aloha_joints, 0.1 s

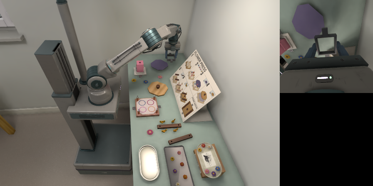R joints -12 55 51 72 -44 72 -27, 555 389 137, 2 0 -100, 100 1 2, 64. Torso joints 494. Base. Camera 320 -739 891, -1 69 -72, 100 1 1
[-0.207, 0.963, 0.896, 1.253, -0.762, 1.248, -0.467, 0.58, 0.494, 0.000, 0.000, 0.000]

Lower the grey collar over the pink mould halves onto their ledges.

[-0.166, 0.865, 0.935, 1.454, -0.735, 1.184, -0.393, 0.47, 0.494, 0.000, 0.000, -0.001]
